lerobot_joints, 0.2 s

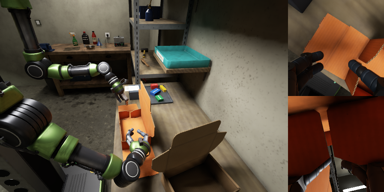R joints 14 14 42 92 -63 146, 518 -93 73, -5 98 -20, -99 -3 10, 16, tips 0 -17 146, 12 15 146, -12 16 147. L joints -3 -12 105 34 -59 109, 474 161 94, 26 7 -96, 50 -86 8, 44, tips 0 31 145, 12 -30 147, -12 -30 147. Torso joints 816. Base. Camera 470 -557 599, 16 82 -55, 98 -18 1
{"right_j1.pos": 13.7, "right_j2.pos": 14.2, "right_j3.pos": 42.2, "right_j4.pos": 92.4, "right_j5.pos": -63.0, "right_j6.pos": 145.8, "right_grip.pos": 12, "right_thumb_x.pos": 0.0, "right_thumb_y.pos": -17.2, "right_thumb_z.pos": 145.6, "right_index_x.pos": 11.5, "right_index_y.pos": 15.0, "right_index_z.pos": 146.5, "right_middle_x.pos": -11.5, "right_middle_y.pos": 16.0, "right_middle_z.pos": 146.7, "left_j1.pos": -2.5, "left_j2.pos": -11.9, "left_j3.pos": 104.7, "left_j4.pos": 33.8, "left_j5.pos": -59.5, "left_j6.pos": 109.0, "left_grip.pos": 35, "left_thumb_x.pos": 0.0, "left_thumb_y.pos": 30.7, "left_thumb_z.pos": 145.3, "left_index_x.pos": 11.5, "left_index_y.pos": -30.1, "left_index_z.pos": 146.6, "left_middle_x.pos": -11.5, "left_middle_y.pos": -29.8, "left_middle_z.pos": 147.1, "t1.pos": 815.9, "forward.pos": 0.0, "left.pos": 0.0, "turn_left.pos": 0.0}

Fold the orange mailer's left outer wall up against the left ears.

{"right_j1.pos": 13.4, "right_j2.pos": 16.8, "right_j3.pos": 34.9, "right_j4.pos": 95.6, "right_j5.pos": -64.7, "right_j6.pos": 141.4, "right_grip.pos": 11, "right_thumb_x.pos": 0.0, "right_thumb_y.pos": -17.4, "right_thumb_z.pos": 146.0, "right_index_x.pos": 11.5, "right_index_y.pos": 10.5, "right_index_z.pos": 145.5, "right_middle_x.pos": -11.5, "right_middle_y.pos": 16.6, "right_middle_z.pos": 146.2, "left_j1.pos": 3.6, "left_j2.pos": -10.0, "left_j3.pos": 103.9, "left_j4.pos": 27.6, "left_j5.pos": -62.0, "left_j6.pos": 128.9, "left_grip.pos": 35, "left_thumb_x.pos": 0.0, "left_thumb_y.pos": 30.7, "left_thumb_z.pos": 145.1, "left_index_x.pos": 11.5, "left_index_y.pos": -30.2, "left_index_z.pos": 146.5, "left_middle_x.pos": -11.5, "left_middle_y.pos": -29.9, "left_middle_z.pos": 147.0, "t1.pos": 814.7, "forward.pos": -0.1, "left.pos": 0.0, "turn_left.pos": 0.0}
